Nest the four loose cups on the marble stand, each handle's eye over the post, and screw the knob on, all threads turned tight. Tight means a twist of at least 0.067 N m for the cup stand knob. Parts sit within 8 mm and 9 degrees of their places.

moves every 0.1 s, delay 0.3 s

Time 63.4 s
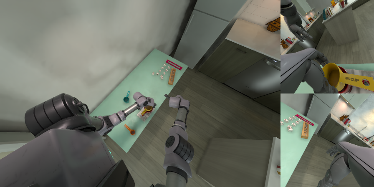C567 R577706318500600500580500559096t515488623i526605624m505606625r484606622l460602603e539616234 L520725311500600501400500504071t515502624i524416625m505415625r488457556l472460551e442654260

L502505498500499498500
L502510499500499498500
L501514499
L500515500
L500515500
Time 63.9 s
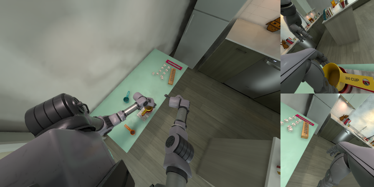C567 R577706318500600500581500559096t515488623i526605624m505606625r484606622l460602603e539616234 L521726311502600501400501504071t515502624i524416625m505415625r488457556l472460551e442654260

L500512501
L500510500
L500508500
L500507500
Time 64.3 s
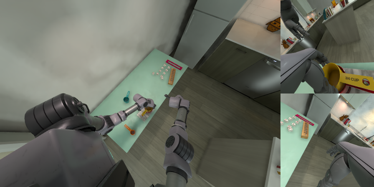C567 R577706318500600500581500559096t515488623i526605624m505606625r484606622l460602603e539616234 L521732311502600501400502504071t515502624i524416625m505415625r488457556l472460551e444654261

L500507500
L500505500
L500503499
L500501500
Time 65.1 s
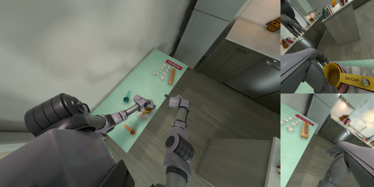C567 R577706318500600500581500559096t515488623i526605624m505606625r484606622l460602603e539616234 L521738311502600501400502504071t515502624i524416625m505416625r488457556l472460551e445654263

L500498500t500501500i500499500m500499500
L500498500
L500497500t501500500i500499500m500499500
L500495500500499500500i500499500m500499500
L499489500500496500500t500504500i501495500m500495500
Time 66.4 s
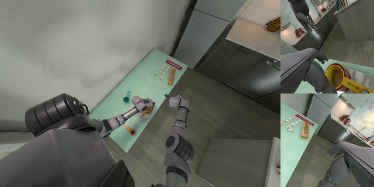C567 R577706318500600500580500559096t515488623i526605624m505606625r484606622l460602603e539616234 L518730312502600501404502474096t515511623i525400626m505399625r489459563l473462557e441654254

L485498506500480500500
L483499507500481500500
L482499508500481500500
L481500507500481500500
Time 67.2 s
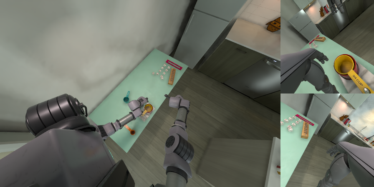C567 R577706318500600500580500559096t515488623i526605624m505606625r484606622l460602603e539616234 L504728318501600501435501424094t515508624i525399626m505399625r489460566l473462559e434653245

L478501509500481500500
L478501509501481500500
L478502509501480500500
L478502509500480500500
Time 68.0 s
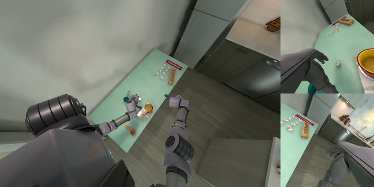C567 R577706318500600500580500559096t515488623i526605624m505606625r484606622l460602603e539616234 L487729325500600501483501401094t515508624i525399626m505399625r489460566l473462559e428652247

L480503509500481501500
L480504509500481501500
L481503509500481500500
L481503507500481500500
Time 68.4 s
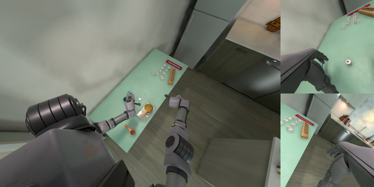C567 R577706318500600500581500559096t515488623i526605624m505606625r484606622l460602603e539616234 L476731329500600501515501401094t515508624i525399626m505399625r489460566l473462559e426652251

L483504507500481500500
L484504507500480500500
L485504507500480500500
L487504505499481500500
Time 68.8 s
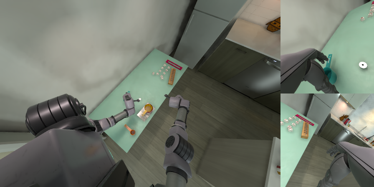C567 R577706318500600500581500559096t515488623i526605624m505606625r484606622l460602603e539616234 L469732332500600501539501408094t515508624i525399626m505399625r489460566l473462559e426653254

L488504505499482501500
L490503505500481501500
L491504504500481500500
L493505503500482500500
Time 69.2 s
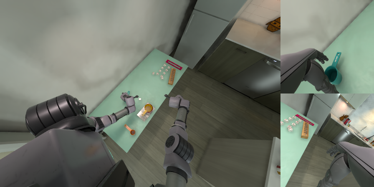C567 R577706318500600500581500559096t515488623i526605624m505606625r484606622l460602603e539616234 L463734335500600500563500423094t515508624i525399626m505399625r489460566l473462559e428653258

L494505503500483500500
L497503501500490500500
hold
hold
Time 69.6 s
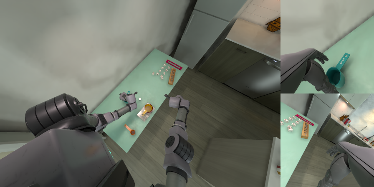C567 R577706318500600500581500559096t515488623i526605624m505606625r484606622l460602603e539616234 L459736336500600500582500443094t515508624i525399626m505399625r489460566l473462559e432653264

L500500500
L500501500t500499500i500501500m500502500
L500507500t500496500i500505500m500505500
L500514500t500496500
L500515500t499496500i500504500m500505500
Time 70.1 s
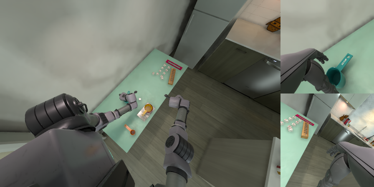C567 R577706318500600500581500559096t515488623i526605624m505606625r484606622l460602603e539616234 L459736337500600500585500448094t515508624i525399626m505399625r489460566l473462559e434653265

L500513500t499496500i500504500m500505500
L500509500t500496500i500504500m500505500
L500506500t500496500i500504500m500505500
Lt500496500i500504500m500505500
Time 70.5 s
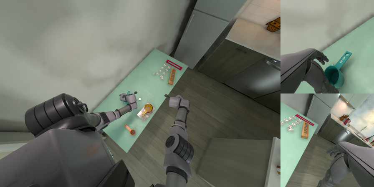C567 R577706318500600500581500559096t515488623i526605624m505606625r484606622l460602603e539616234 L459741337500600500585500448082t515503625i525405626m505405625r489460566l473462559e436654267

Lt500496500i500504500m500505500
Lt500496500i500504500m500505500
Lt500496500i500504500m500505500
Lt500496500i500504500m500505500
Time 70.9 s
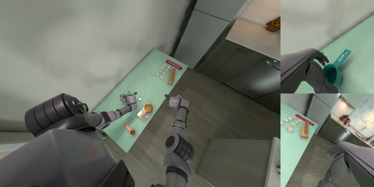C567 R577706318500600500581500559096t515488623i526605624m505606625r484606622l460602603e539616234 L459744337500600500585500448072t515498625i524410626m505411625r489460566l473462559e437654268

Lt500496500i500504500m500505500
Lt500501500i500504500m500500499
Li500504500m500499500
Li500505500
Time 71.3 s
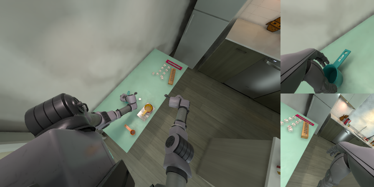C567 R577706318500600500581500559096t515488623i526605624m505606625r484606622l460602603e539616234 L459743337500600500585500448063t515494625i524415626m505417625r489460566l473462559e437654267

Lt500497500i500501500m500501500
Lt500489500i500503500m500505500r500500498l500500499
Lt501481499i500506499m500508498r500500497l500500497
Lt501481499i499509499m500509498r500500497
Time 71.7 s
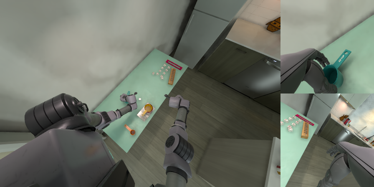C567 R577706318500600500581500559096t515488623i526605624m505606625r484606622l460602603e539616234 L459743337500600500585500448062t515495625i524419626m505417625r489460566l473462559e437654267

Lt501480498i499511499m500511498r500500497l500500498
L500498500r500500497l500500498
L500487500t502480498r500500497l500500498
L500473500m500510498r500499497l500500498
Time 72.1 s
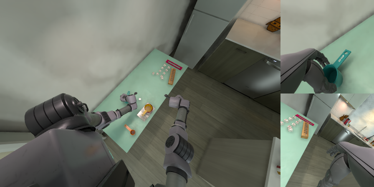C567 R577706318500600500581500559096t515488623i526605624m505606625r484606622l460602603e539616234 L459743337500600500585500448058t515492625i524419625m505419625r489460562l473462556e437654267

L500463500
L500459500r500499497l500499498
L500460500499499501500
L499467500
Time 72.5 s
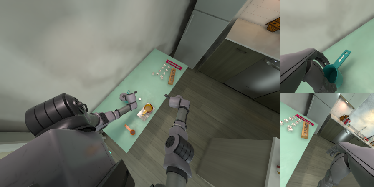C567 R577706318500600500580500559096t515488623i526605624m505606625r484606622l460602603e539616234 L459736337500600501585500448058t515492624i524420626m505419625r488459559l473462554e434654266

L500481500r500499499l500499498
L500493500500500500500
hold
hold
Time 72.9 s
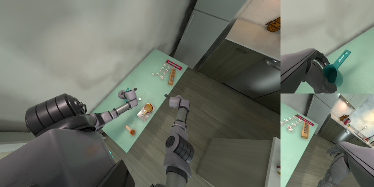C567 R577706318500600500580500559096t515488623i526605624m505606625r484606622l460602603e539616234 L459720337500600500586500448058t515492624i524420626m505419625r488458556l473461552e428653264

B499500499
B498501494
B496501485
B492502473
B488504462
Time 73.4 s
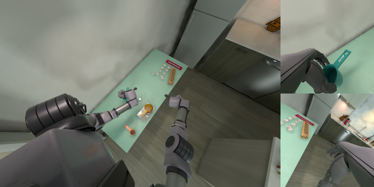C567 R577706318500600500581500559096t515488623i526605624m505606625r484606622l460602603e539616234 L459720337500600500585500448058t515492624i524420626m505419625r488457556l472460551e428653264

B486505452
B483506442
B481507435
B479508429
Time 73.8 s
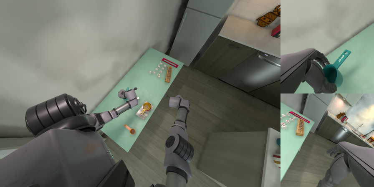C566 R574704324500600500582500557096t515488623i526605624m505606625r484606622l460602603e534613241 L457717346500600500584500446058t515492624i524420626m505419625r488457556l472460551e424650274

B478508425
L500500500 B477509420
B477509420
B477509421
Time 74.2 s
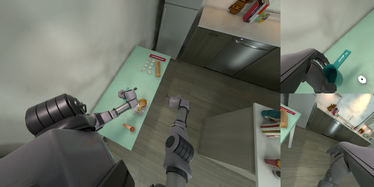C567 R582706318500600500582500557096t515488623i526605624m505606625r484606622l460602603e542615235 L464720340499600500584500446058t515492624i524420626m505419625r488457556l472460551e432653268

B478508422
B479508426
B480507431
B482507438
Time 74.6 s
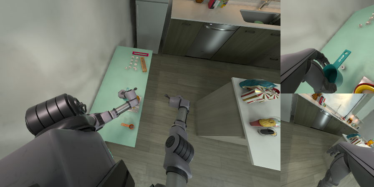C566 R577705315500600500584500554096t515488623i526605624m505606625r484606622l460602603e533614231 L461719341499600500582500443058t515492624i524420626m505419625r488457556l472460551e426652271

B484506445
B487505454
B489503464
B492502474
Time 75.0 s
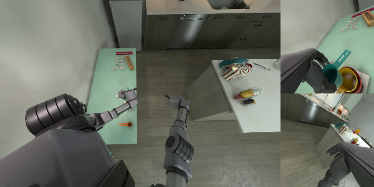C565 R584704322500600500583500555096t515488623i526605624m505606625r484606622l460602603e541613238 L467718346500600500583500444058t515492624i524420626m505419625r488457556l472460551e432651276

B496501486
hold
hold
hold
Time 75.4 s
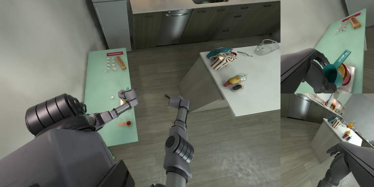C565 R581704325500600500581500559096t515488623i526605624m505606625r484606622l460602603e543613241 L463718344500600500585500448058t515492624i524420626m505419625r488457556l472460551e432651271

hold
hold
L500500500500508500500
L500500500500516500500
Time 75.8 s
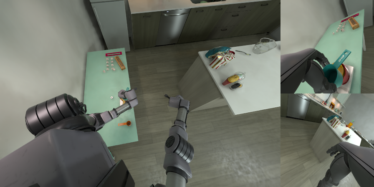C565 R581704326500600500580500560096t515488623i526605624m505606625r484606622l460602603e543613242 L463717344500600500586500449058t515492624i524420626m505419625r488457556l472460551e432651271

L499500500500520500500
L499499501500520500500
L499498501500520500500
L499498501500520499500
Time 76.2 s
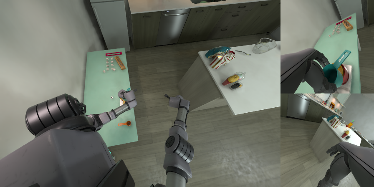C565 R581704326500600500580500560096t515488623i526605624m505606625r484606622l460602603e543613242 L462718344500600500577500436058t515492624i524420626m505419625r488457556l472460551e430650270

L498499501500520499500
L498499502501520500500
L499499502501519500500
L499499502500519500500
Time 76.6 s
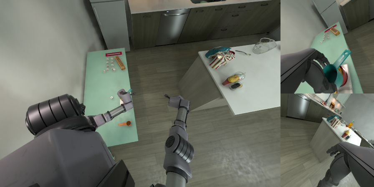C565 R581704326500600500580500560096t515488623i526605624m505606625r484606622l460602603e543613242 L462717345500600500552500414058t515492624i524420626m505419625r488457556l472460551e420648266

L498498502500520499500
L498498501500520499500
L497499501500520500500
L498499502500519500500
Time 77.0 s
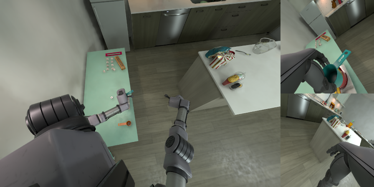C565 R581704326500600500580500560096t515488623i526605624m505606625r484606622l460602603e543613242 L462717346499600500529500404058t515492624i524420626m505419625r488457556l472460551e414646265

L498498502500519500500
L498499502500520499500
L498499502500520499500
L498499502500519500500
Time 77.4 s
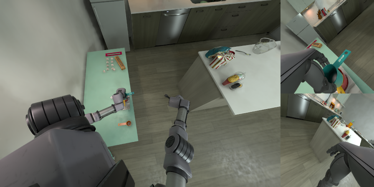C565 R581704326500600500580500560096t515488623i526605624m505606625r484606622l460602603e543613242 L461716346499600500496500400058t515492624i524420626m505419625r488457556l472460551e404641267

L498499502500519500500
L498499502499520500500
L497499502499520500500
L498500503500520499500
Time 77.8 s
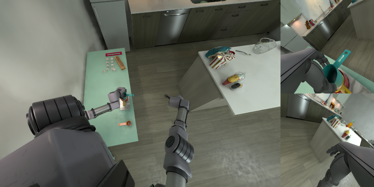C565 R581704326500600500580500560096t515488623i526605624m505606625r484606622l460602603e543613242 L460716347500600500471500404058t515492624i524420626m505419625r488457556l472460551e398638270

L497500502500519499500
L497500502500520500500
L498500502500520500500
L498500502500520500500
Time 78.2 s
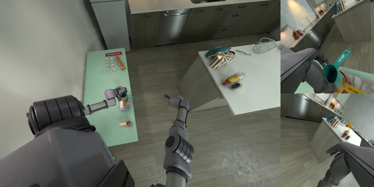C565 R581704326500600500580500560096t515488623i526605624m505606625r484606622l460602603e543613242 L459716348500600500441500419058t515492624i524420626m505419625r488457556l472460551e391632278

L498501502500519500500
L498501502499520500500
L499501502499520500500
L498501502500520500500
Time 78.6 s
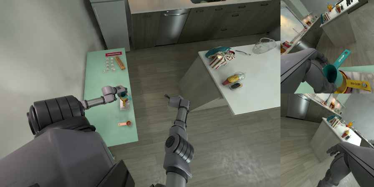C565 R581704326500600500580500560096t515488623i526605624m505606625r484606622l460602603e543613242 L458716349500600500420501440058t515492624i524420626m505419625r488457556l472460551e388627285

L498502501500520500500
L498503501500520500500
L499503501499519500500
L499503501499520501500
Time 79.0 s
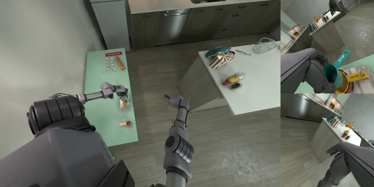C565 R581704326500600500580500560096t515488623i526605624m505606625r484606622l460602603e543613242 L457717349500600500407500462058t515492624i524420626m505419625r488457556l472460551e387624292

L500503501500520500500
L500504501500520500500
L499506500499519500500
L500507501499516500500
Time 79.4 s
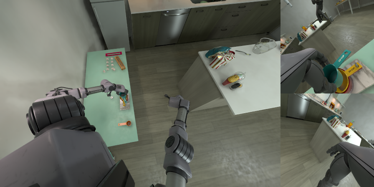C565 R581704326500600500580500560096t515488623i526605624m505606625r484606622l460602603e543613242 L456718350500600500400500490058t515492624i524420626m505419625r488457556l472460551e388621301

L500505501500510500500
L500502500
hold
hold
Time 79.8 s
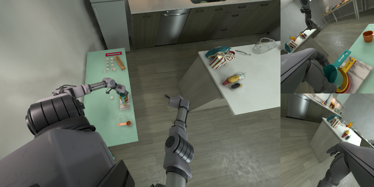C565 R581704326500600500580500560096t515488623i526605624m505606625r484606622l460602603e543613242 L456721350500600500401500516058t515492624i524420626m505419625r488457556l472460551e394623305

L500502499499499499500
L500505498498499498500
L500511498
L500515499
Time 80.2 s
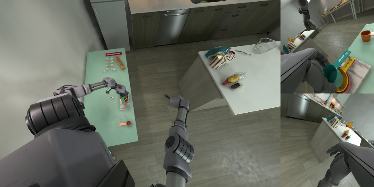C565 R581704326500600500580500560096t515488623i526605624m505606625r484606622l460602603e543613242 L456721350501600499401501517058t515492624i524420626m505419625r488457556l472460551e395624305

L500516499
L500514500
L500512501
L500511500
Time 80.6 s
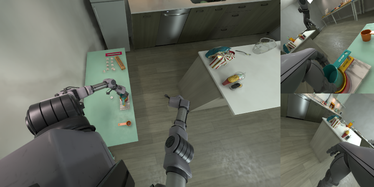C565 R581704326500600500580500560096t515488623i526605624m505606625r484606622l460602603e543613242 L456727349502600498401502516058t515492624i524420626m505419625r488457556l472460551e399628304

L500509500
L500508500
L500506500
L500505500
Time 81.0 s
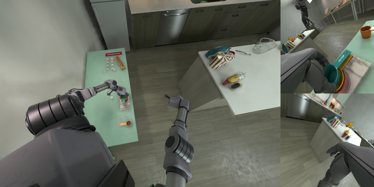C565 R581704326500600500580500560096t515488623i526605624m505606625r484606622l460602603e543613242 L456731349502600498401502516058t515492624i524420626m505419625r488457556l472460551e403631303

hold
hold
L500500500
hold
